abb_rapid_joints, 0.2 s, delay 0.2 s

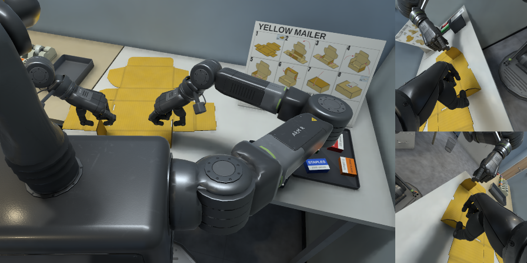R joints 79 53 -81 116 101 -57 -34, 385 -108 84, 0 3 -100, 0 100 3, 17, tips 17 24 106, 17 68 107, 6 44 73, -10 40 65, -21 39 58. L joints 50 42 -44 116 86 -81 -32, 383 104 83, 0 -2 -100, 0 100 -2, 17, tips 17 -24 106, 17 -68 107, 6 -44 73, -10 -40 65, -21 -39 58. Torso joints 254. Base. Camera -157 -171 712, 64 -3 -77, -2 -100 3
T_ROB_R: MoveAbsJ [78.9,53.3,-81.5,115.6,100.5,-57.2,-34.5], vmax, fine, tool0;
T_ROB_R: g_MoveTo 16.7;
T_ROB_R: Set_thumb [16.6,24.0,105.8];
T_ROB_R: Set_index [17.3,67.8,106.6];
T_ROB_R: Set_middle [6.2,43.6,73.3];
T_ROB_R: Set_ring [-9.9,40.0,64.9];
T_ROB_R: Set_little [-21.1,39.2,58.4];
T_ROB_L: MoveAbsJ [49.8,42.1,-43.9,115.8,86.0,-81.1,-32.0], vmax, fine, tool0;
T_ROB_L: g_MoveTo 16.8;
T_ROB_L: Set_thumb [16.7,-23.9,105.7];
T_ROB_L: Set_index [17.3,-67.8,106.6];
T_ROB_L: Set_middle [6.1,-43.6,73.4];
T_ROB_L: Set_ring [-9.8,-40.5,64.7];
T_ROB_L: Set_little [-21.4,-39.0,58.4];
Set_torso [253.7];
Set_base [0.0,0.0,0.0];

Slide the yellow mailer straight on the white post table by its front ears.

T_ROB_R: MoveAbsJ [80.5,54.5,-83.2,116.7,100.5,-57.4,-34.1], vmax, fine, tool0;
T_ROB_R: g_MoveTo 12.4;
T_ROB_R: Set_thumb [17.0,24.5,106.2];
T_ROB_R: Set_index [17.2,67.9,108.3];
T_ROB_R: Set_middle [6.2,44.0,74.1];
T_ROB_R: Set_ring [-9.9,40.9,66.1];
T_ROB_R: Set_little [-21.1,39.2,60.3];
T_ROB_L: MoveAbsJ [50.0,43.1,-43.9,116.6,86.1,-82.0,-31.5], vmax, fine, tool0;
T_ROB_L: g_MoveTo 11.8;
T_ROB_L: Set_thumb [17.1,-24.9,106.5];
T_ROB_L: Set_index [16.6,-67.8,107.5];
T_ROB_L: Set_middle [6.1,-44.0,74.2];
T_ROB_L: Set_ring [-10.8,-40.1,65.9];
T_ROB_L: Set_little [-21.0,-38.9,60.3];
